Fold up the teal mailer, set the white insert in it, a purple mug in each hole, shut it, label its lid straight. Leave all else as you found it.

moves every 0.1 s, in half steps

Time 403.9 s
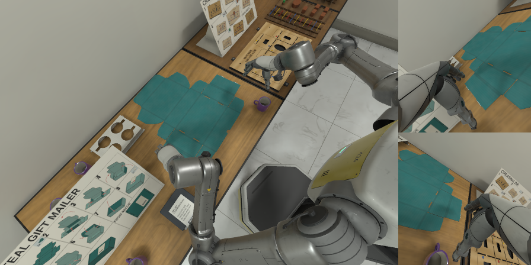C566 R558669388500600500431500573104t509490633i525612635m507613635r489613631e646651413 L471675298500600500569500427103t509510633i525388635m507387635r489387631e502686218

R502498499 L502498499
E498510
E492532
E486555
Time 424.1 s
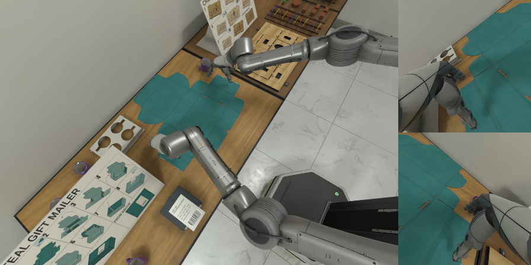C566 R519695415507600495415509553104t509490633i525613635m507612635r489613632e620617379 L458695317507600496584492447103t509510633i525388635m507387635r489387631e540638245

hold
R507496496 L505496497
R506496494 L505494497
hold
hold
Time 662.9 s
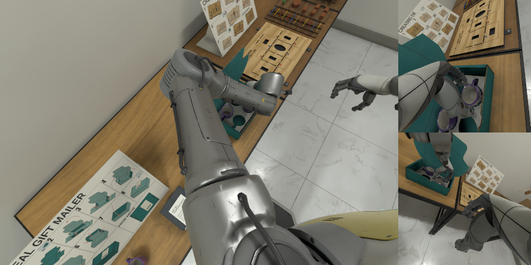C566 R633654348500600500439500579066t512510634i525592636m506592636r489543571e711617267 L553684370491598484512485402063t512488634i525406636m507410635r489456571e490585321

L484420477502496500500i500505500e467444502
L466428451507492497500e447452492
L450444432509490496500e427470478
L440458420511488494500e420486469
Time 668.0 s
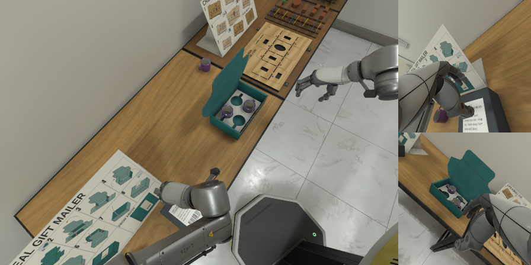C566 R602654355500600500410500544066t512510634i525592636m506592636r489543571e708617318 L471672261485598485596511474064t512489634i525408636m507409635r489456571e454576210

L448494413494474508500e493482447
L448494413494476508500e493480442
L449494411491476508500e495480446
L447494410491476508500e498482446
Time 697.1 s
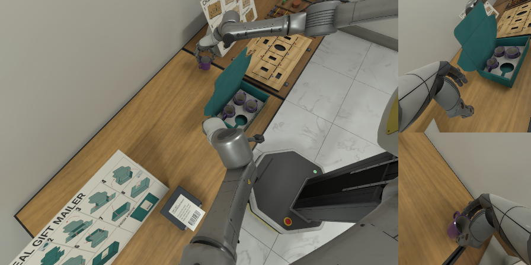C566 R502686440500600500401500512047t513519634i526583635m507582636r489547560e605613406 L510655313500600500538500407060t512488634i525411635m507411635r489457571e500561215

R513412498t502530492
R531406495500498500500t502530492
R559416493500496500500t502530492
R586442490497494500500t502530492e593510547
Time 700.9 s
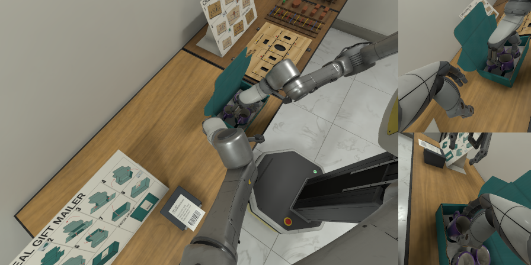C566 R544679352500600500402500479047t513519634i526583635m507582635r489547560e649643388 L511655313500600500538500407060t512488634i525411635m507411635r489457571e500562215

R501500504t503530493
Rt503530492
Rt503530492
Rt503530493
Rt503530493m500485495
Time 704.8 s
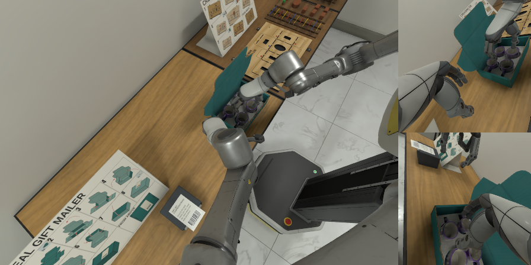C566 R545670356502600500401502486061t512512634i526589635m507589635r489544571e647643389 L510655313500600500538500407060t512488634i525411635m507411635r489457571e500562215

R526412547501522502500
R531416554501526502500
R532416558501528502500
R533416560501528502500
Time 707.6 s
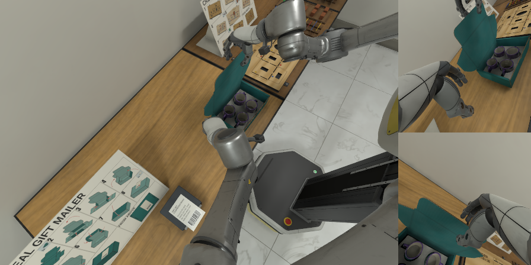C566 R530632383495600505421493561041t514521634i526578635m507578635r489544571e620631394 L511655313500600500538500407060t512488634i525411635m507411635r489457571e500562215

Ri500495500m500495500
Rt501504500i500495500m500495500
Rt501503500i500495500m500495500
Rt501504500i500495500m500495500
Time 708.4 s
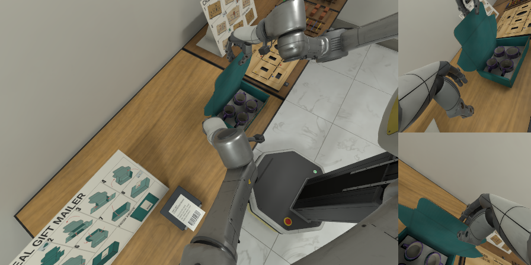C566 R530632383495600505421493561019t515530634i526565636m507565636r489544571e620631394 L511655313500600500538500407060t512488634i525411635m507411635r489457571e500562215

Rt501504501i500495500m500495500
Ri500494500m500494500
Rt501505500i500494500m500494500
Rt501506500i499494500m500494500
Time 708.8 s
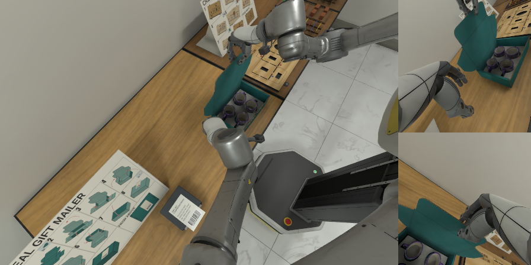C566 R530632383495600505421493561007t516535634i526558636m507558636r489544571e620631394 L511655313500600500538500407060t512488634i525411635m507411635r489457571e500562215

Rt501506500
Rt501505500
hold
R503500500t501512496i499493497m499493496r500500499
Rt502523490i497487494m499488493r500500497
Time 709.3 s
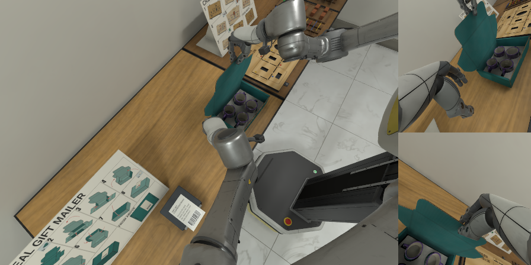C566 R530632383495600505421493561000t517539635i526555636m507555636r489544571e620631394 L511655313500600500538500407060t512488634i525411635m507411635r489457571e500562215

R503502500t504532485i495483493m498484491
Rt503531485r500500497
Rt503531486r500500497
R503502500t504532485i492487493m497487492r500500497
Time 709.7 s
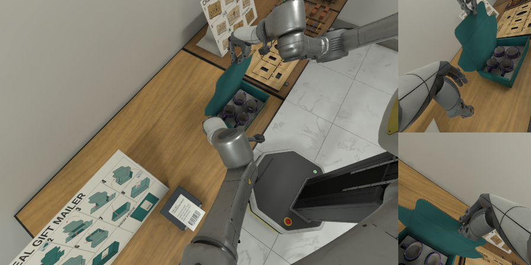C566 R530632383495600505422493562000t517539634i529551635m508552635r489544567e620632394 L511655313500600500538500407060t512488634i525411635m507411635r489457571e500562215

Rt504533485r500501497
R503504500t504533485r500501497
Rt505533485r500501497
Rt505533485m498488493r500501497
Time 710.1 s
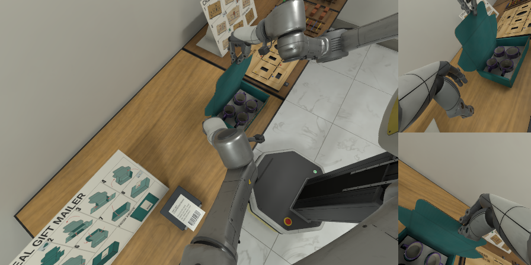C566 R530632383495600505422493562000t517539634i528551635m508552634r489545563e620632394 L511655313500600500538500407060t512488634i525411635m507411635r489457571e500562215

R503506500t505533485
Rt505533485r500501499
R503508500t505534485r500501499
Rt505534485
Rt505534485i493487494
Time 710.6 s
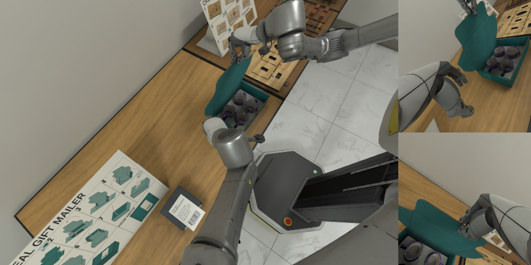C566 R529632383494600505422493562000t517538634i528551635m504552634r489546560e620632394 L511655313500600500538500407060t512488634i525411635m507411635r489457571e500562215

R503510500t505534485m501488493
Rt505534484i494486493
R504510502501500502500t505533484i495486493m500488493
R508512497508500511500t505533484m498489493
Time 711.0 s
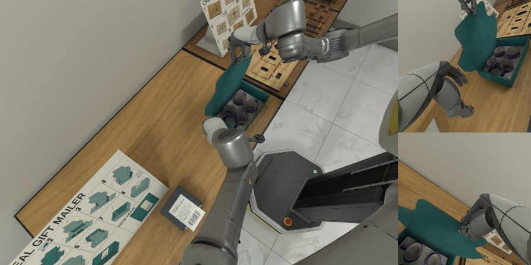C566 R529632383493600506422490562000t517539634i523552635m508552635r489546560e621632394 L511655313500600500538500407060t512488634i525411635m507411635r489457571e500562215

R514512492518500522500t504533485i498486494m498489494
R517514490521500527500t504532485i497486493m498487492
R517514490521500527500t504532486
R517516490521500527500t504532486
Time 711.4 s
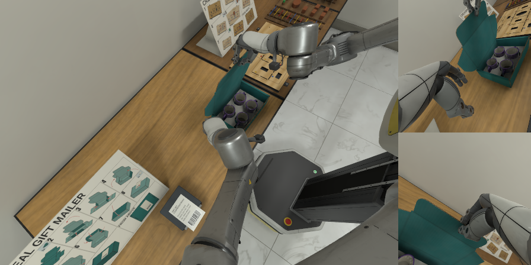C566 R532632381474594521426466558000t517540634i525552635m505553635r489546560e630636395 L511655313500600500538500407060t512488634i525411635m507411635r489457571e500562215

R517518490523500528500t504532486e553514506
R517520490523500528500t504532485e552512507
R516522491523500528500t504532485e551512503
R516522491523498528500t504532486e548510502
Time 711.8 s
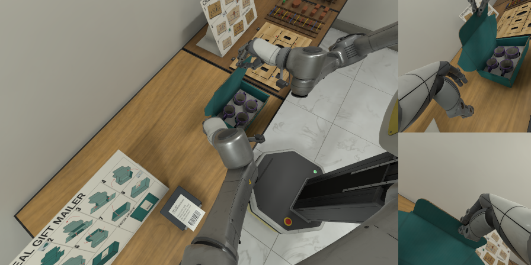C566 R534633379455582536436442551000t517540634i525552635m505553635r489546560e640638395 L511655313500600500538500407060t512488634i525411635m507411635r489457571e500562215

R516524491523498528500t504532486e546508502
R514524492523500528500t504532486e538506502
R514524492523500528500t504532486e531502502
R513526493521500527500t504532485
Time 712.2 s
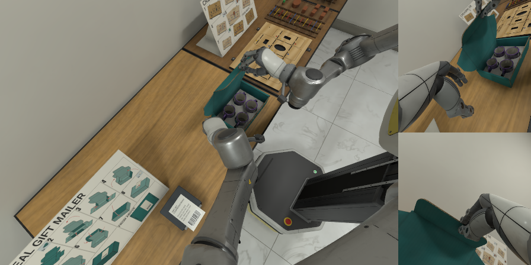C566 R537636377439563548451423540000t517540634i525552635m505553635r489546560e648640396 L511655313500600500538500407060t512488634i525411635m507411635r489457571e500562215

R513526493523500525500t504532485
R513524493524498527500t504532486
R511524495523498528500t504532486
R509526496521500527500t504532485
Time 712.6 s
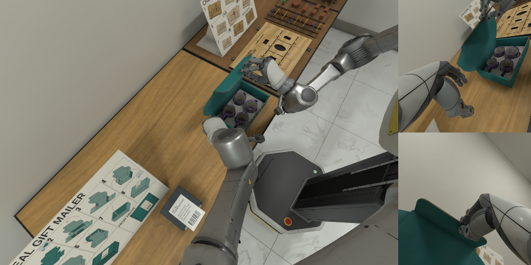C566 R539639376428540557468408525000t517540634i525552635m505553635r489546560e651640396 L511655313500600500538500407060t512488634i525411635m507411635r489457571e500562215

R508526497521500527500t504532485
R508526497523498528500t504532485
R508522497520498525500t504532485e477496499
R504514499513500515500t504532485e481498501
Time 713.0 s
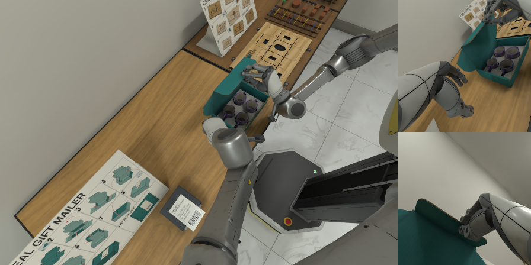C566 R540643375422517561487401510000t517540634i525552635m505553635r489546560e648640395 L511655313500600500538500407060t512488634i525411635m507411635r489457571e500562215

R503506500t504532485
R503502500500500500500t504532485
Rt504532485
R501502502t504532485
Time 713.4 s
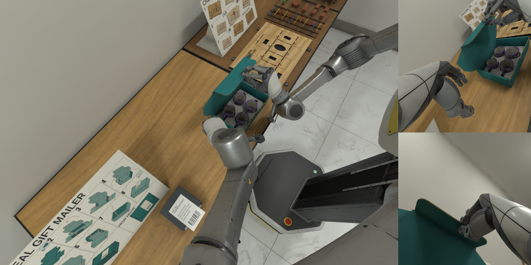C566 R540643375422516561488401510000t517540634i525552635m505553635r489546560e648640395 L511655313500600500538500407060t512488634i525411635m507411635r489457571e500562215

R501504502t503524490i497491496m500489493 Lt500498500i500502500m500502500
R503510498502500503500t501509498i499496499m500496498 L496498505504496495500t501495500i500505500m500505500
R507516495503500505500t500499500i500499500m500499500 L493496510507494490500t501492500i500508500m500508500
R508522494i500499500m500499500 L493494510509492489500t502490500i500510500m500510500
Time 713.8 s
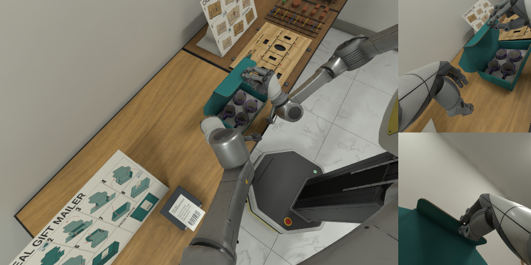C566 R540645374422513561490401508000t517539634i526555636m505555636r489546560e647640394 L509655314505600504541502409047t513481634i525418635m506417636r489457571e500562214

R507526495499500498500t500499500i499499500m500500499 L493494510509492489500t501496500i500505500m500505500
R505528497497500495500t500499500i499500500 L493496510509492489500t500497500i500504500m500504500
R505528497494500492500t500497500i500504501m500502499 L492496513511490487500t500501500i501500500m500501500
R503528498491500491500t499493499i500507499m500508499r500499503 L491496511511490487500t500494499i500504499m500504499r500500499
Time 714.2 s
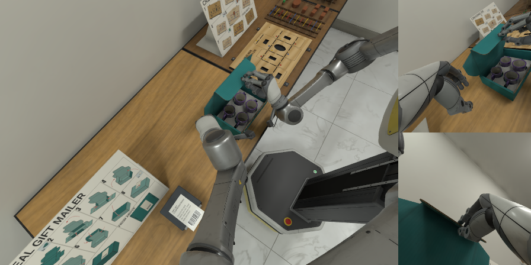C566 R541651374423518561486402511007t516536634i525559637m505559636r489546560e648642392 L508654317514598512547504412039t514478634i526423635m506422635r489457571e502563213

R502528499490500490500t499492500i500509497m501513499r500499506 L493496510510492490500t500499500i500501500m500501500r500500501
R501526502491498487500t498491500i500516496m501515498r500499506 L493496510510492490500t500499500m500501500r500500501
R501524502490498485500t498491500i500520496m502516498r500499506 L491496511509492489500t500493499i500503500m500504499r500500499
R500522503488500487500t499493500i499517497m502513499r500499505 L494496512509492489500t500500501i500499500m500499500r500500499
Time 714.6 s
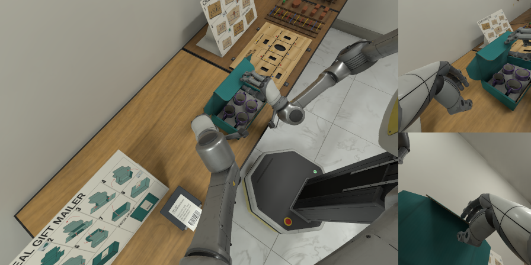C566 R541657374425529559477404518040t514525634i526581633m507582634r489544568e651643391 L505653320521596520553506415030t515472633i526425635m506426635r489457571e503565211

R498518504489500488500r500499504 L494496512510492490500i500499500m500498500r500500501
R498516501492500489500t500499500i500498501m501499500 L493498510509492489500t499503501r500500501
R503512500494500492500t500502500i501491503m500494500 L491496511509490489500t500501500
R519500496497500495500m500490500 L491496511509490489500
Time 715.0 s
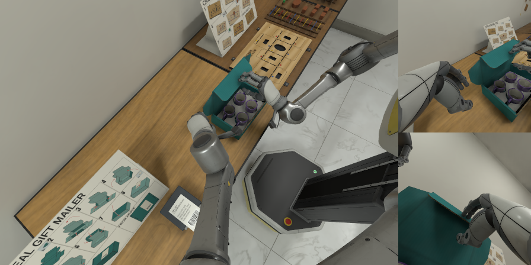C566 R541659374427537558471407523045t514524634i526584635m508586634r489544571e652643390 L504653322528592528559507420035t514475635i526424635m506423635r489457572e504569210

R543486494498500497500i500490501m500490500 L493496510510492490500
R564474501492496499500i499491500m500491500e553488526 L494496512510492490500
R577470511483494497500i499493500m499493500e571478541 L495496511511492487500
R568476530475492496500i500495500m499495500e573470547 L494496512509492489500
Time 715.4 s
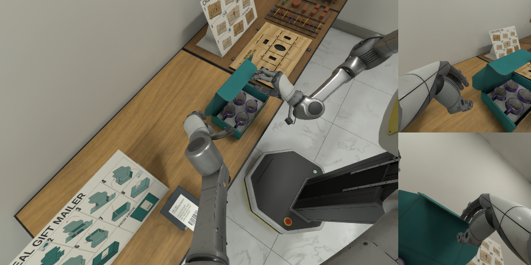C566 R555655375426544551468410530034t514525634i525574635m507576635r489544571e664641395 L502652325534587537564507424035t514475634i526424635m506423635r489457572e506573208

R550486543469488495500i500499500e566464554 L494496512509490489500
R538490549468488493500i500503500m500501501e558456557 L491498511509490489500
R534492552468488493500m500503501e555450557 L491498509510492490500
R533494550467488494500e552444556 L493496510510492490500
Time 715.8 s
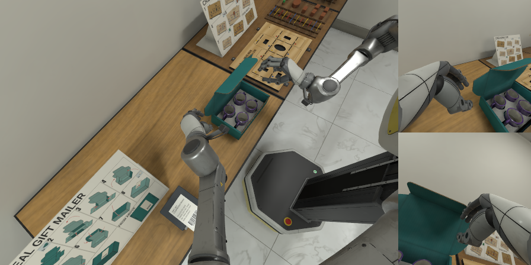C566 R562654385425559531459422548035t514525634i525576635m507576635r489544571e677631408 L500651328538581545570507429035t514475634i526424635m506423635r489457572e508578207

R533496550467488494500i500501500e549438556 L494498509509490489500
R532494551467488494500e547432555 L495496511509490489500
R530494552467488494500e546426554 L494496512510492490500
R529494551467488494500e543422550 L493498510512492489500
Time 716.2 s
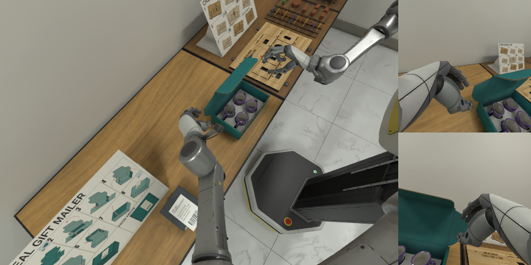C566 R569653395426567507450439562035t514525634i525576635m507577635r489544571e688616420 L498651331542574553575505434035t514475634i526424635m506423635r489457572e510584207

R526496550465488493500 L493498510511492487500
R520496549467486492500 L493498510509490489500
R510494549468486493500 L494498512509490489500
R501494546468488493500 L498502514509492489500
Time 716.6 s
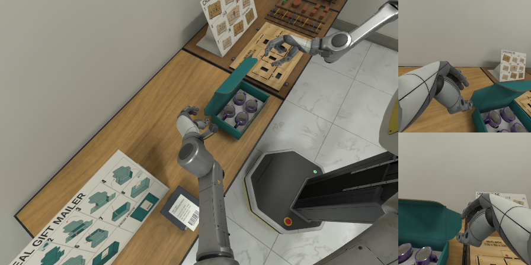C566 R572653405431570482441459569035t514525634i525576635m507577635r489544571e695600429 L496650334545566561579503439035t514475634i526424635m506423635r489457572e513590206

R491496543465488493500e513468511 L497504517509492489500
R480496541465488493500e510496497 L502508520509492489500
R473494541467488492500e499510496 L505510524509492491500
R466494539468488493500e483514500 L510514525
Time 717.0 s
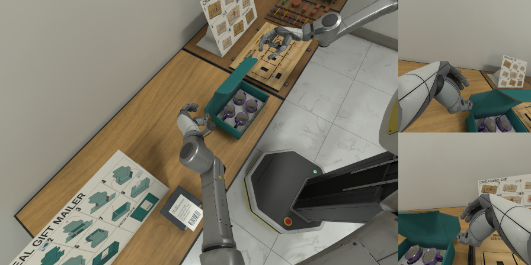C566 R567652413438566458432482571035t514525634i525576635m507577635r489544571e697597429 L497652339546558567583500444035t514475634i526424635m506423635r489457572e515599209

R460496533468488493500e467512509 L513516522503498498500
R451506520469488495500 L514516520502498499500
R446514507475490496500 L514514517
R455522488486496498500 L513512515
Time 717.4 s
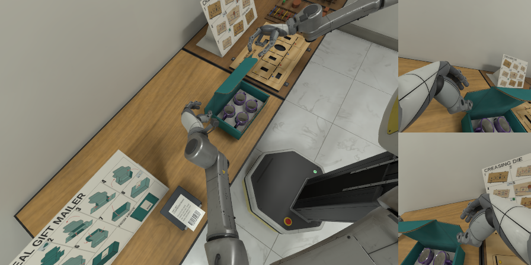C566 R556654416445558439426499567035t514525634i525576635m507577635r489544571e687600432 L499656344546557568583500444035t514475634i526424635m506423635r489457572e517605212

R470524475496500498500 L510510510
R488514479 L508502504
L504498499
hold
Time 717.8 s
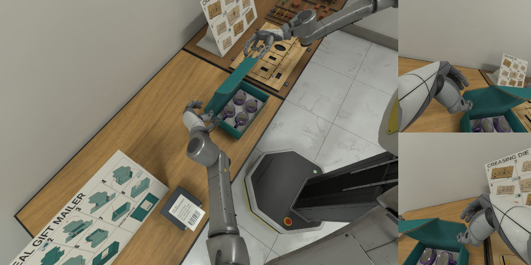C566 R553657413445558439426500567035t514525634i525576635m507577635r489544571e682603431 L500657345545557568583500444035t514475634i526424635m506423635r489457572e518607214

R502500499
Rt500501500i500499500m500498500 Lt500497500i500501500m500501500
Rt501504500i500496500m500495500 L503500500t501494500i500504500m500504500
R500500497i500496500m500495500 Li500504500m500504500
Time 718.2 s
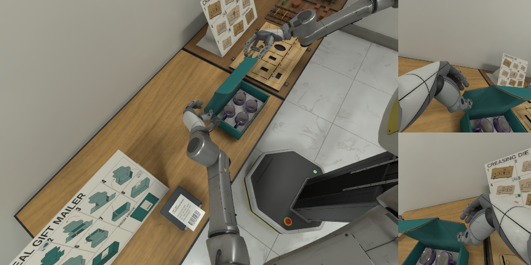C566 R553657413445558439426500567030t515527634i525574635m507573635r489544571e682603431 L500657345546557568583500444029t515471634i526426635m506426635r489457572e518607214

Rt501504500i500496500m500495500 L504500499t501495500i500504500m500504500
R502500496t501503500i500496500m500495500 L504500499t501496500i500504500m500504500
R502500496t500503500i500496500m500495500 L504500502t501496500i500504500m500504500
R499500496t500503500i500495500m500495500 Lt501496500i500504500m500504500
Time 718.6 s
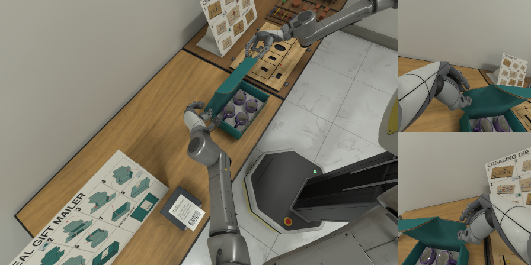C566 R553657412445558439426500567020t515531634i525569635m507567635r489544571e682603431 L501657345546557568583500444018t516466634i526431635m506431635r489457572e518608214

R499500496t500503500i500495500m500495500 L503500500t501496500i500504500m500504500
R500500497t501503500i500495500m500495500 L504500499t501496500i500505500m500504500
R500500497t501504500i500495500m500495500 L504500499t501496500i500505500m500504500
R502500496i500495500m500495500 L503500500t501496500i500505500m500504500
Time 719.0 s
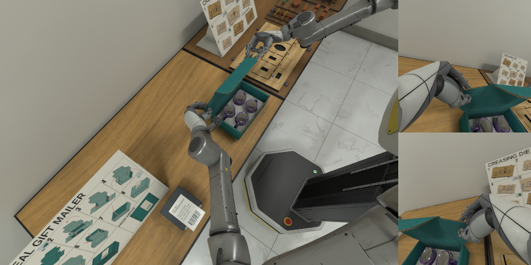C566 R553658412445558439426500567010t516535634i525562635m507560636r489544571e682604431 L501658346546557568583500444008t517461634i526437635m506436635r489457572e518608214

R501500494t501504500i500495500m500494500 L503500500t501496500i500505500m500505500
R501500494500502500500i500495500 L504500499500498500500t501496500i500505500m500505500
R505500494500516500500t501504501i500495500m500499500e510516486 L509500496500484500500t501496500i500505500m500505500
R512498489500530500500e521528475 L514500492500470500500t500501500i500504500m500505500e560558487
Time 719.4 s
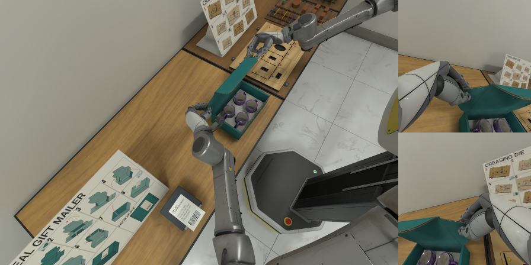C566 R553658411441558444431501573002t517539635i526556636m507557636r489544571e683605430 L502658345540558571587500451000t517458635i526442636m507441636r489457572e522611213

R516498484500538500500t500501500i500499500m500498499e523542464 L520500490500464500500t501489496i498505498m500505498r500500499e575570491
R513498484501540502500t501511496i498494498m499491496r500500499e519552457 L521500492500462500500t503476490i497509495m499509494r500500497e582576501
R510500483500538500500t502523490i497489495m498485492r500500497 L518500494500460500500t504467484i497513493m499514491r500500497e585574508
R510500483500538500500t504531485i496486493m498482490 L518500494501460502500t504469485m499515491r500500497e586572517
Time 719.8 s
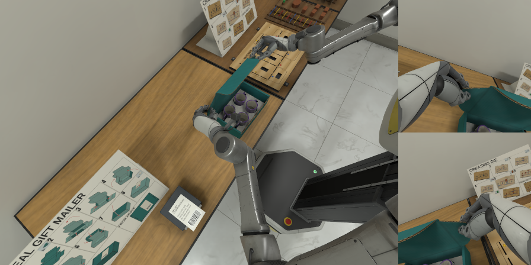C566 R555658409428558463454500589000t517541634i525553635m504556636r489544569e687614422 L505658344518558579597500477000t518456634i526444635m507440635r489456569e538626212

R510500480500540500500t503530486r500500497 L521500495501460502500t503470485m499516491r500500497e587568526
R512500479500540500500t503530486i497487494m501482490r500500497 L521498495502460499500t503471486r500500497
R508500477500538500500t503529486i499486493r500500497 L525498497502460499500t503471486m497517491r500500497
R507500475498538501500t502529486r500501497 L526498499501462502500t503471486r500499497
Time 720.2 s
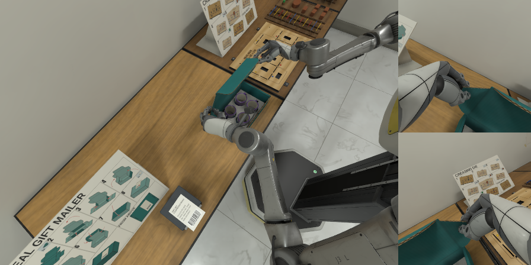C566 R557658406420558485482500598000t517542634i526554635m507556636r489544565e686626411 L508658343495558581600500507000t518455633i527443635m511440635r489456565e557639219

R506500474498540501500t502529486r500501497 L527498503501462502500t504471486m495517490r500499497e584546556
R502498472501540502500t502529486i494488494r500501497 L529498506500460500500t504472486r500499497e580540564
R498498467501540502500t502529487r500501497 L530498508500460500500t504472486m497518490r500499498e579536569
R497500465500538500500t502529487i494487494 L531500510500462500500t504471486i495514494
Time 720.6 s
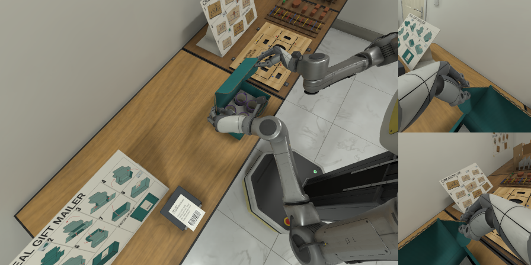C566 R558658401419558509511500599000t517542633i525555635m507556636r489545561e679638396 L513658343471558576594500535000t518455633i527443635m506440635r489455561e574648231

R492502461500532500500t502528487r500501498 L536502516500468500500t504471486m500517491r500498499
R488502459500524500500t502529486i496485493r500501499e448534441 L536502523500476500500t504472486e535514556
R490502473500514500500t502529487m498484491e465518468 L524500517502486499500t504472486i495516492m497516491e508506531
Rt502529487 L510500510t504472486m496514492e499502513
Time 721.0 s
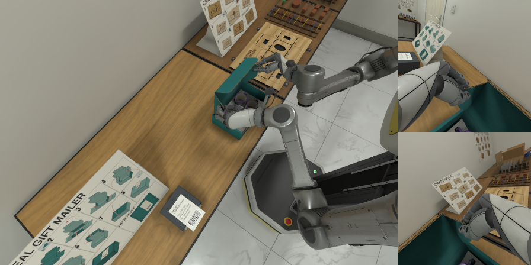C566 R556658396421558521526499597000t517541634i519555635m507554634r489546560e670645384 L517658346460557571587500549000t518455634i527442635m509442634r489453560e583651242

Rt502529486i501483492m498486492 Lt504471486e498502504
R498502497498500501500t502530486 Lt504471486i495517493
Rt501530486i500484493 Lt504471486
Rt501530486i497485493 Lt505471486
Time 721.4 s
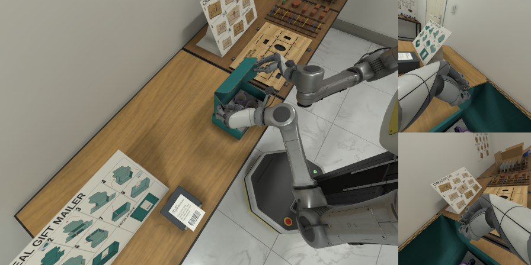C566 R556658396421558522527500596000t517541634i526555635m508554635r489547560e670646383 L518658346460557571587500549000t518455634i527442635m510443634r489453560e583652242

Rt501530486i496486494
Rt501524490i494488495m497489494 Lt504476489i496513494m496512493
R497498490500494500500t500510497i495495498m499496498 L508500504500506500500t501491497i498505498m498504498
R498498484500490500500t500499500i499500500m501500500 L513498505500510500500t500501500i500499500m501500500
